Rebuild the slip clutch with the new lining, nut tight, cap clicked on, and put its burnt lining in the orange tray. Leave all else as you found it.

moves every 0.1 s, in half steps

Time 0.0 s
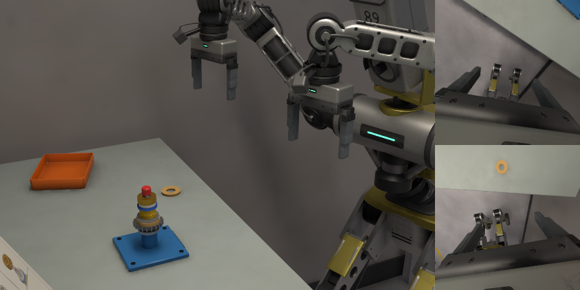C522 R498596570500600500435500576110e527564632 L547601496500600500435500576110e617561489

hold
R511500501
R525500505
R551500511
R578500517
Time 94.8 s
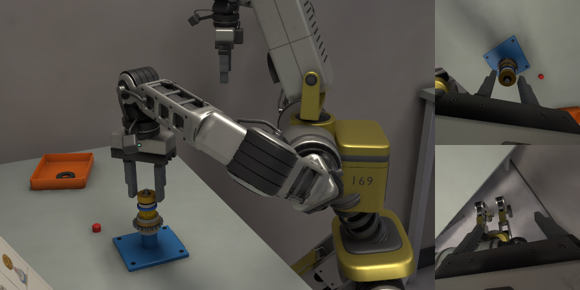C522 R506596609500600500509500600110e558563654 L466622488500600500403500525046e515581438

L500500500500388500500
L500500500500402500460
L500500500500480500460
L500500500500564500465
L500500500500606500500
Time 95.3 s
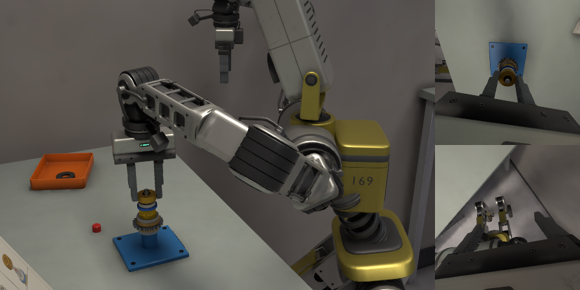C522 R506596609500600500509500600110e558563654 L466622488500600500401500487035e516581438

L500500500500612500500e491516495
L500500500500612500500
L500500500500614500500
L500500500500614500500e493512496
L500500500500614500500
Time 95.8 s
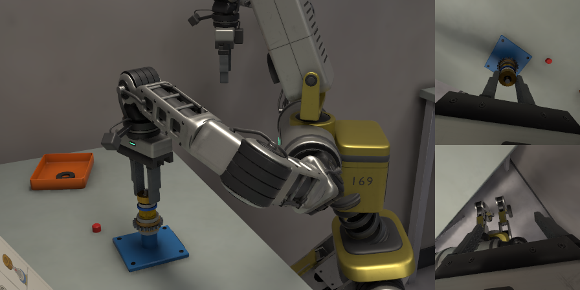C522 R506596609500600500509500600110e558563654 L466622488500600500439500579035e513586437

L500500500500614500500
L500500500500612500500e492512498
L500500500500612500500
L500500500500614500500
L500500500500614500500e493508500
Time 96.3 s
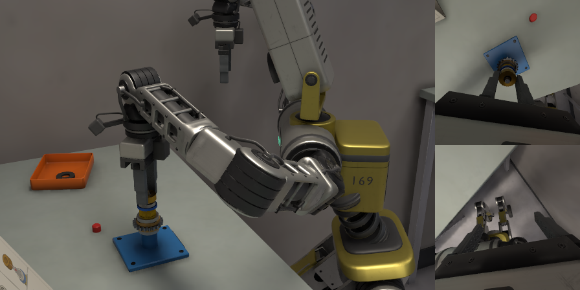C522 R506596609500600500509500600110e558563654 L466622488500600500538500593035e511589436

L499500502500614500500
L499500502500614500500
L499500502500612500500e493510500
L499500502500612500500
L499500502500614500500
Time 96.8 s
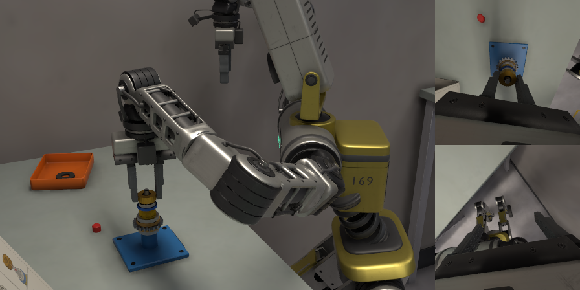C522 R506596609500600500509500600110e558563654 L466622488500600500599500514035e509592436

L499500502500614500500e496508500
L499500502500614500500
L499500502500614500500
L500500500500614500500e494510499
L500500500500612500500
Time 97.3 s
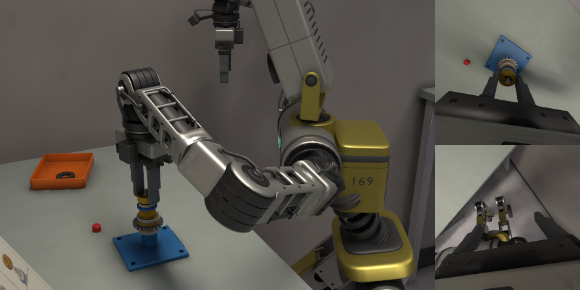C522 R506596609500600500509500600110e558563654 L466622488500600500561500421035e507595436

L500500500500612500500
L500500500500614500500e502496501
L500500500500614500500
L500500500500614500500e500500500
L500500500500606500500
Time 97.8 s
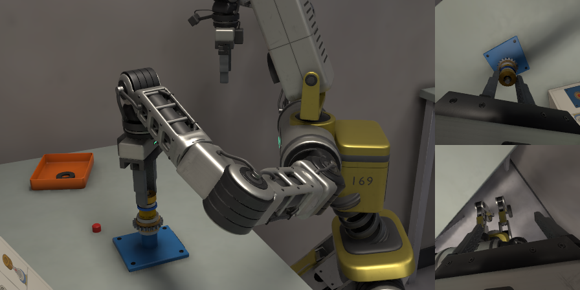C522 R506596609500600500509500600110e558563654 L466622488500600500462500407035e507596436

L500500500500566500500
L500500500500524500500
hold
hold
L500500500500454500511
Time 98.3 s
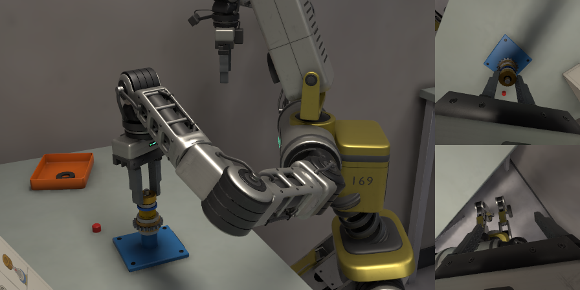C522 R506596609500600500509500600110e558563654 L466622488500600500437500422035e506596436

L500500500500408500500e507490500
L500500500500388500500
L500498500500386500500
L500500500500386500500e507488500
L500500500500388500500
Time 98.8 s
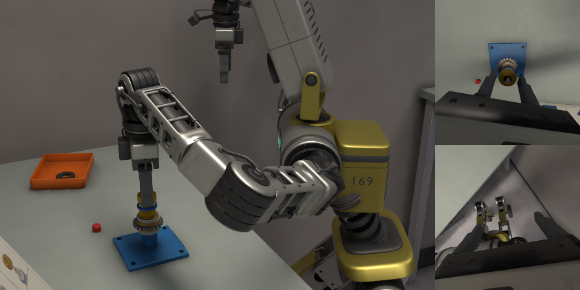C522 R506596609500600500509500600110e558563654 L466622488500600500527500404046e508594436

L500500500500388500500
L500500500500386500500e505488503
L500500500500386500500
L502500501500388500500e508486502
L500500500500388500500
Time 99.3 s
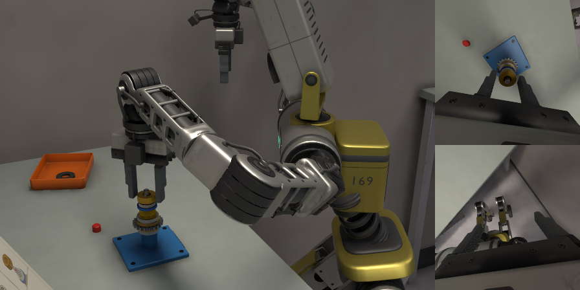C522 R506596609500600500509500600110e558563654 L466622488500600500597500475046e510591436

L500498500500386500500
L500500500500386500500e508486502
L500500500500386500500
L500500500500388500500
L500500500501388498500e508488502
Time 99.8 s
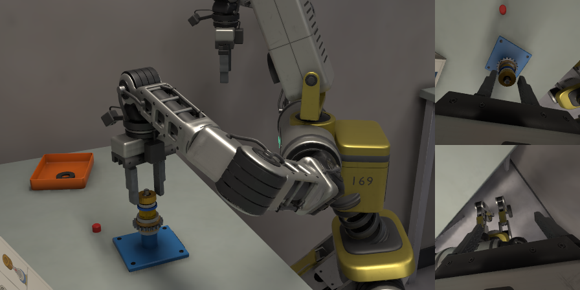C522 R506596609500600500509500600110e558563654 L466622488500600500570500572046e511588436

L500500500500386500500
L500500500500386500500
L500500500500388500500e510484503
L500500500500388500500
L500500500500386500500
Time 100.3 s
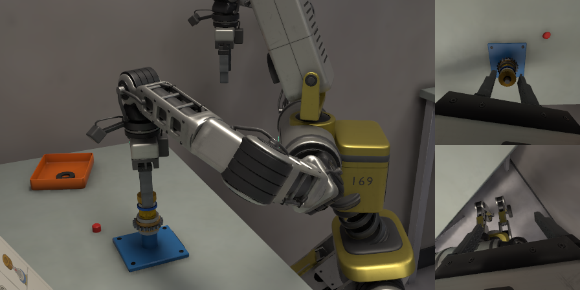C522 R506596609500600500509500600110e558563654 L466622488500600500473500596046e514584437

L500500500500386500500e510484503
L500498500500388500500
L500500500500388500500
L500502500500386500500
L500500500500386500500
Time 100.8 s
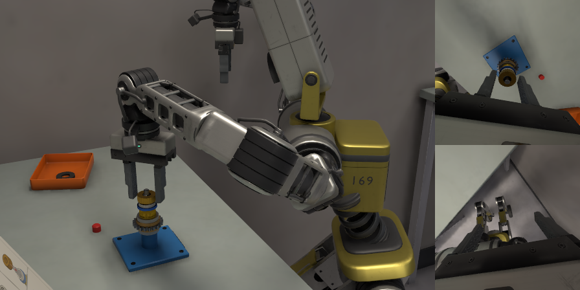C522 R506596609500600500509500600110e558563654 L466622488501600500403501524046e516581438

L500498500500388500500
L500500500499402502460
L500500500499480502460
L500500500500564500463
L500500500500606500500
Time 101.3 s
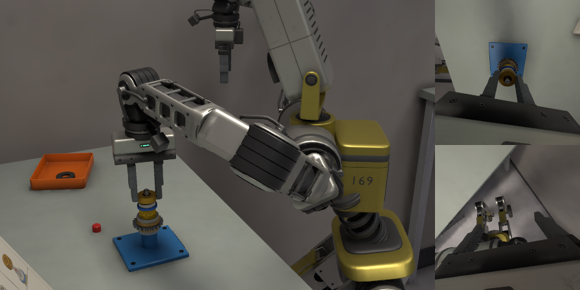C522 R506596609500600500509500600110e558563654 L466622488500600500401500486034e516581438

L500500500500614500500e491516495
L500500500500614500500
L500500500500612500500
L500500500500612500500e492512498
L500500500500614500500
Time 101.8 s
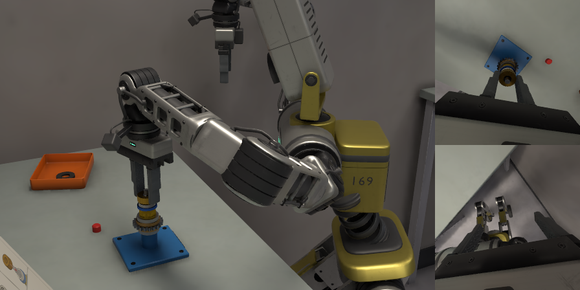C522 R506596609500600500509500600110e558563654 L466622488500600500438500579034e513585437

L500500500500614500500
L500500500500614500500e492510498
L500500500500614500500
L500500500500612500500
L500500500500612500500
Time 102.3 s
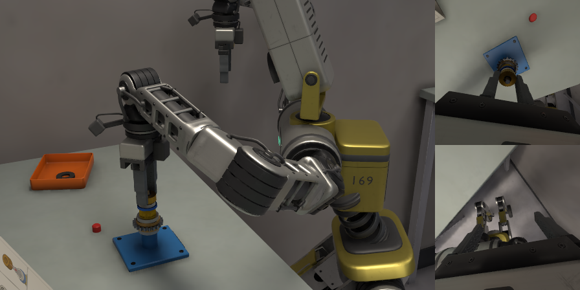C522 R506596609500600500509500600110e558563654 L466622488500600500538500593034e511589436

L500500500500614500500e493508500
L500500500500614500500
L500500500500614500500
L500500500500614500500e496508500
L500500500500612500500
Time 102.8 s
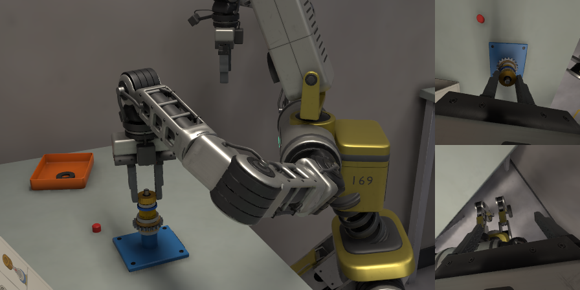C522 R506596609500600500509500600110e558563654 L466622488500600500599500513034e509592436

L500500500500612500500
L500500500500614500500
L500500500500614500500e495506501
L500500500500614500500
L500500500500612500500
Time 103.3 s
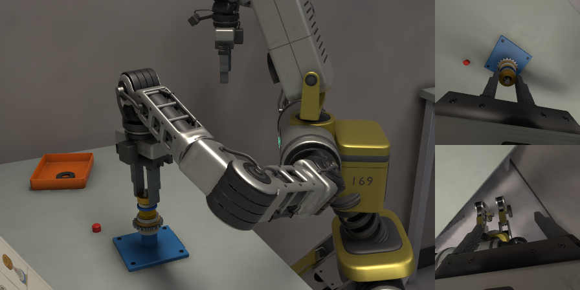C522 R506596609500600500509500600110e558563654 L466623488500600500561500421034e508594436

L500500500500612500500e496508500
L500500500500614500500
L500500500500614500500
L500500500500614500500e496508500
L500500500500606500500
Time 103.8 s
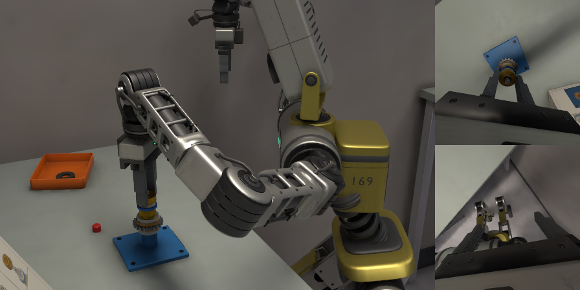C522 R506596609500600500509500600110e558563654 L466623488500600500462500407034e506597436

L500500500500566500500
L500500500500524500500
hold
hold
L500500500500454500512
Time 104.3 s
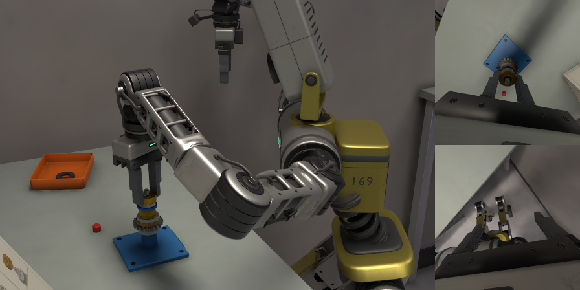C522 R506596609500600500509500600110e558563654 L466623488500600500437500422034e505598436

L500500500500408500500e508490498
L500500500500388500500
L500500500500386500500
L500500500500386500500
L500500500500388500500e508490498
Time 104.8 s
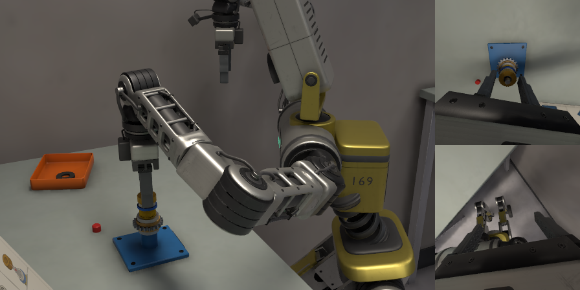C522 R506596609500600500509500600110e558563654 L466623488500600500527500404046e507596436

L500500500500388500500
L500500500499386502500e509486500
L500500500500386500500
L500498500500388500500
L500500500500388500500e506488501
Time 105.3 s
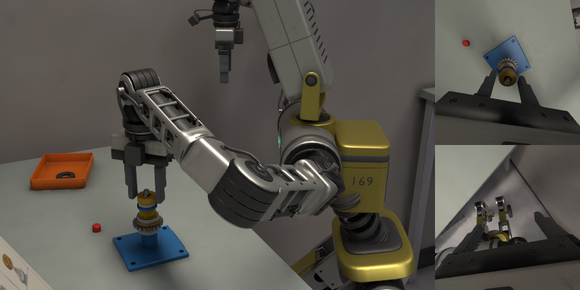C522 R506596609500600500509500600110e558563654 L466623488500600500597500475046e509593436

L500500500500386500500
L502500501500386500500
L500500500500386500500e508486502
L500500500500388500500
L500498500500388500500
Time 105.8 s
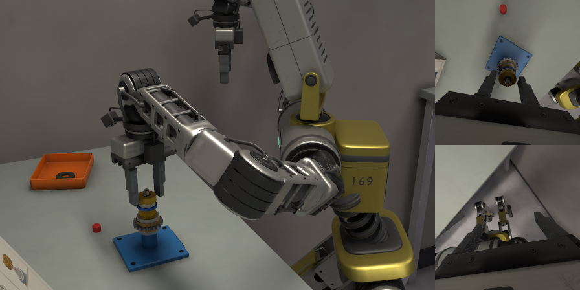C522 R506596609500600500509500600110e558563654 L466623488500600499577500564046e511590436

L500500500500386500500e506488501
L500500500500386500500
L500500500500388500500e511486501
L500500500502388501500
L500500500502386501500
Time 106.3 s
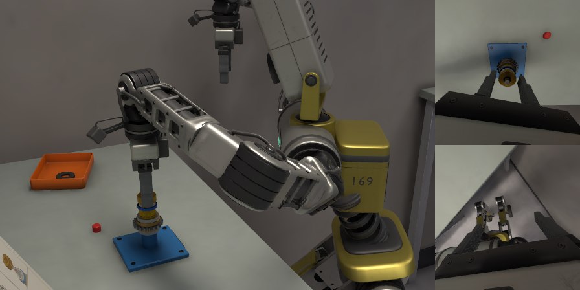C522 R506596609500600500509500600110e558563654 L466623488500600500473500596046e513587437

L500500500500386500500e510484503
L500500500500388500500
L500500500500388500500
L500500500500386500500e510484503
L500500500500386500500
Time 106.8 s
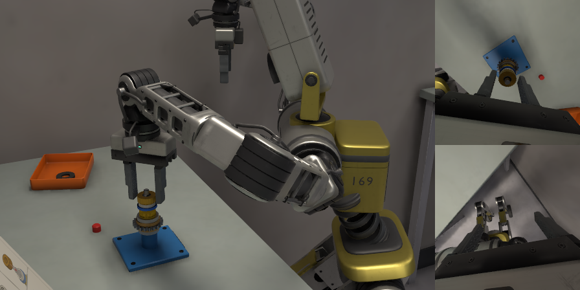C522 R506596609500600500509500600110e558563654 L466623488500600500403500525046e515583438

L500500500500388500500e513482505
L500500500500402500460
L500498500500480500460
L500500500500564500465
L500500500500606500500e491514495
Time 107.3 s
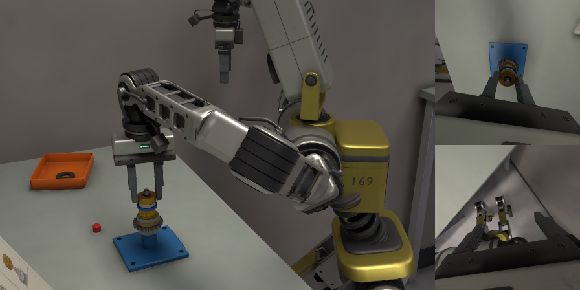C522 R506596609500600500509500600110e558563654 L466623488500600500401500486035e516581438

L500500500500614500500
L500500500500614500500
L500500500500612500500e491514495
L500500500500612500500
L500500500500614500500
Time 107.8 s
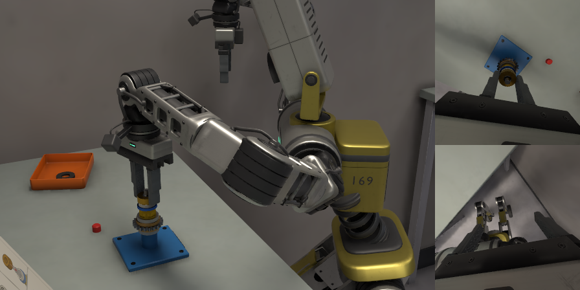C522 R506596609500600500509500600110e558563654 L466623488500600500438500579035e513585437

L500500500500614500500e494510499
L500500500500614500500
L500500500500612500500
L500500500500612500500e494510499
L500500500500614500500
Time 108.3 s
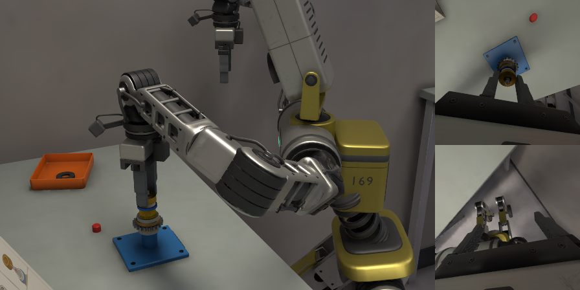C522 R506596609500600500509500600110e558563654 L466623488500600500537500593035e511589436

L500500500500614500500
L500500500500614500500
L500500500500614500500e493508500
L500500500500612500500
L500500500500612500500
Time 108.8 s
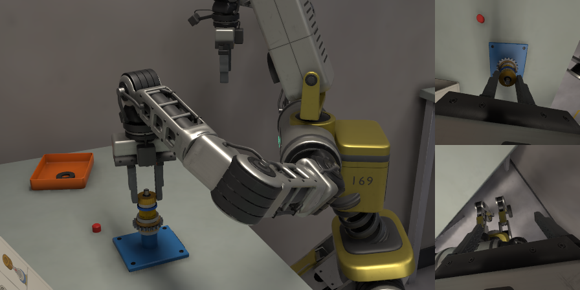C522 R506596609500600500509500600110e558563654 L466623488500600500599500514035e509592436

L500500500500614500500e495506501
L500500500500614500500
L500500500500614500500
L500500500500614500500
L500500500500612500500e495506501
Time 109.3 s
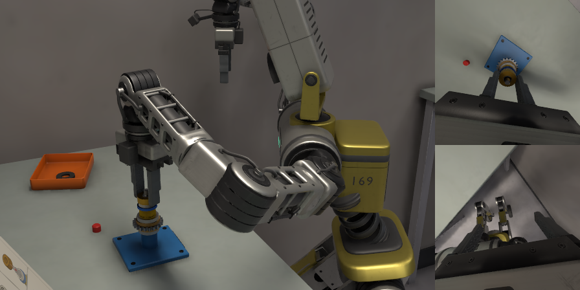C522 R506596609500600500509500600110e558563654 L466623488500600500561500421035e507595436

L500500500500612500500
L500500500500614500500
L500500500500614500500e495506501
L500500500500612500500
L500500500500606500500
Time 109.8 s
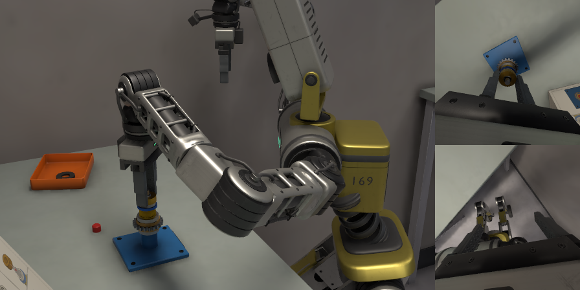C522 R506596609500600500509500600110e558563654 L466623488500600500463500407035e506597436

L500500500500568500500
hold
hold
hold
L500500500500454500511
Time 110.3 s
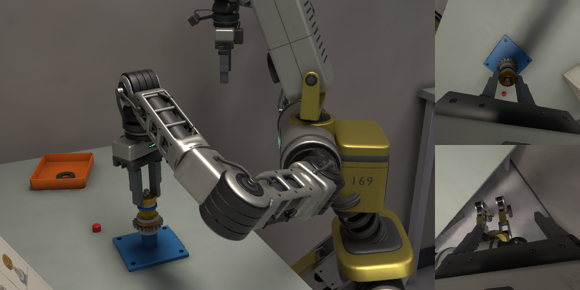C522 R506596609500600500509500600110e558563654 L466623488500600500437500422035e505598436

L500500500500408500500e508488498
L500500500500388500500
L500498500500386500500
L500500500500386500500e507490500
L500500500500388500500
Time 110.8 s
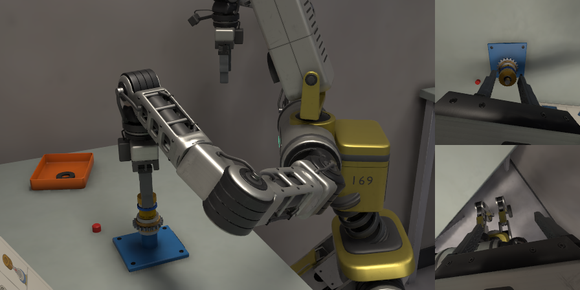C522 R506596609500600500509500600110e558563654 L466623488500600500527500404046e507596436

L502500501500388500500
L500500500500386500500e506488501
L500500500500386500500
L500500500500388500500
L500500500500388500500e506488501
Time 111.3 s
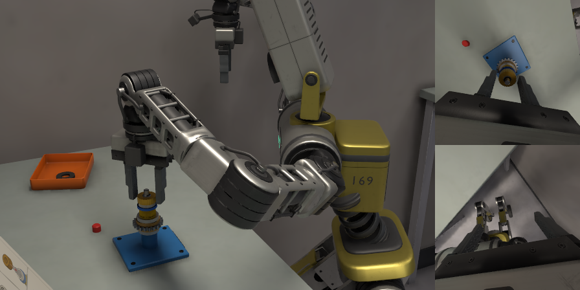C522 R506596609500600500509500600110e558563654 L466623488500600500597500475046e508593436

L500500500500386500500
L500500500500386500500
L500500500501388498500e508486502
L500500500500388500500
L500500500500386500500
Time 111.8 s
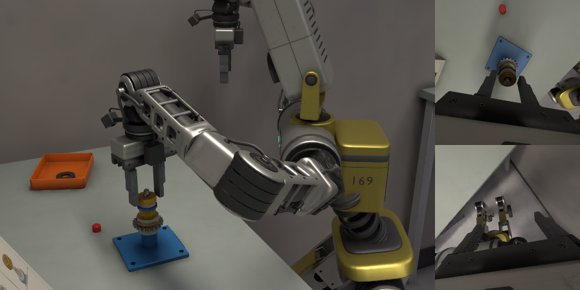C522 R506596609500600500509500600110e558563654 L466623488500600500570500571046e511590436

L500500500500386500500e508488502
L500500500500386500500
L500498500500388500500
L500500500500388500500e508486502
L500500500500386500500
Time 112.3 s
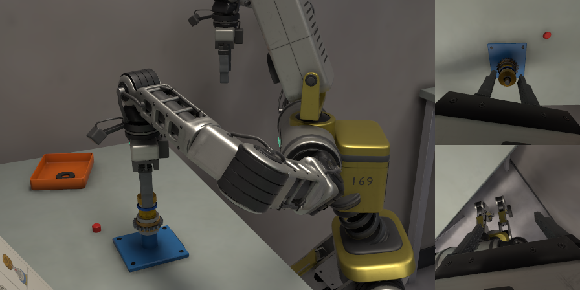C522 R506596609500600500509500600110e558563654 L466623488500600500473500596046e512587437

L500500500500386500500
L500500500502388501500e510484503
L500500500502388501500
L500498500500386500500
L500500500500386500500e510484506
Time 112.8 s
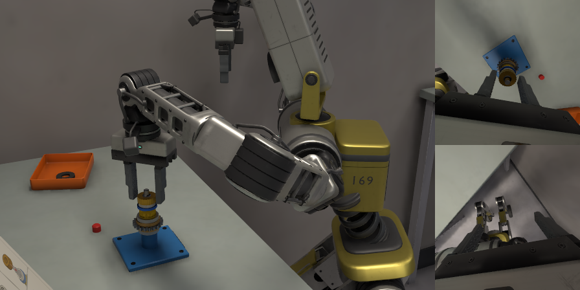C522 R506596609500600500509500600110e558563654 L466623488500600500403500525046e515583437

L500500500500388500500
L500500500500404500460
L500500500500480500460
L500500500500562500465e497506498
L500500500500604500500
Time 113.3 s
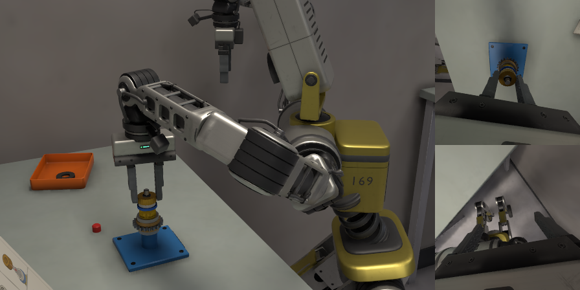C522 R506596609500600500509500600110e558563654 L466623488500600500401500486035e516581438

L500500500500614500500
L500500500500614500500e491514495
L500500500500614500500
L500500500500614500500
L500500500500614500500e492512498
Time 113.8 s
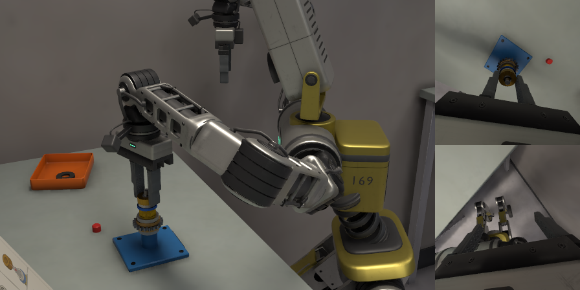C522 R506596609500600500509500600110e558563654 L466623488500600500439500579035e513586437

L500500500500612500500
L500500500500612500500
L500500500500614500500e494510499
L500500500500614500500
L500500500500614500500
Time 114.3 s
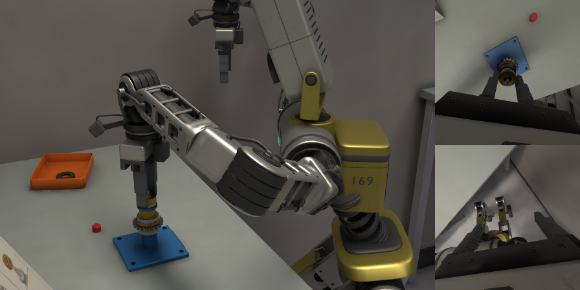C522 R506596609500600500509500600110e558563654 L466623488500600500538500593035e511589436

L500500500500606500500
L500500500500566500500e497502501
L500500500500526500500
hold
hold
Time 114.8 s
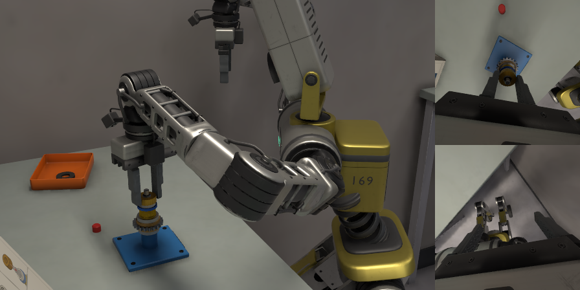C522 R506596609500600500509500600110e558563654 L466623488500600500578500563035e510590436

L499500502500526500500
L499500502500550500500
L500500500500560500500
L500500500500562500500
L500500500500564500500
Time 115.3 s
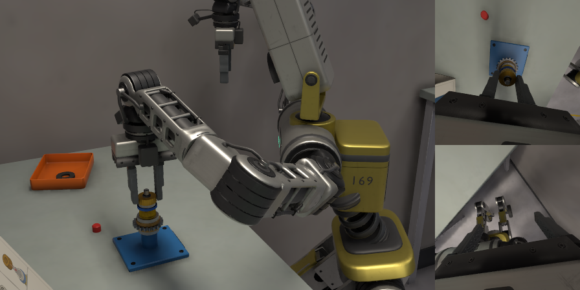C522 R506596609500600500509500600110e558563654 L466623488500600500596500528035e509592436

L500500500500564500500e499500502
L499500502500562500500
L499500502500562500500
L500500500500562500500
L500500500500562500500
